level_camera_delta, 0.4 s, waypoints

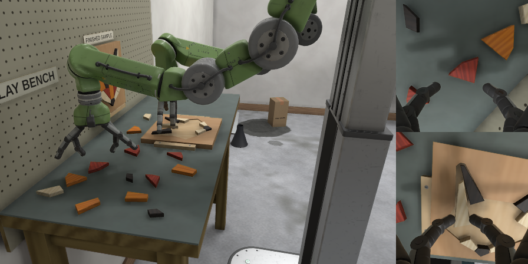R -101 388 984, -1 100 0, 1 0 100, 126, tips 18 -102 129, 18 106 126, -18 18 147, -18 -18 147. L -283 393 764, 0 100 0, -97 0 -26, 126, tips 18 99 131, 18 -103 128, -18 -41 147, -18 41 147. Base. Camera 449, 0 39 92, 100 0 0

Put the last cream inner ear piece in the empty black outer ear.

R502501501500493500500t500500500i500500500m500494498r500507498 Lt500500500i500500500m500500500r500500500 B500500500
